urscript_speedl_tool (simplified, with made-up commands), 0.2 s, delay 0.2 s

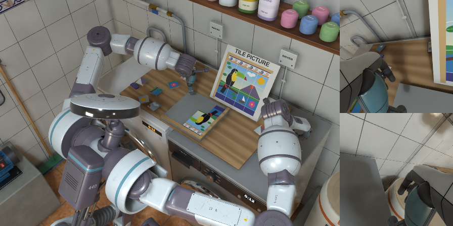R 435 1165 893, 1 100 0, 99 -1 12, 37, tips 23 18 142, 23 97 143, 9 54 93. L 16 1224 1326, 1 100 -10, 0 -10 -100, 42, tips 22 -15 149, 21 -101 149, 8 -55 93. Base. Camera 1314, -6 73 68, 100 8 0

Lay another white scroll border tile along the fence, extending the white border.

right: speedl(in_tool([0.000, 0.000, 0.000, 0.00, 0.00, 0.00]), a=5)
right: rq_move(175)
right: set_thumb([0.000, 0.000, 0.000])
right: set_index([0.000, 0.000, 0.000])
right: set_middle([0.000, 0.000, 0.000])
left: speedl(in_tool([0.012, -0.225, 0.030, 0.16, 0.05, -1.09]), a=5)
left: rq_move(165)
left: set_thumb([0.000, 0.000, 0.000])
left: set_index([0.000, 0.000, 0.000])
left: set_middle([0.000, 0.000, 0.000])
set_base([0.000, 0.000, 0.00])
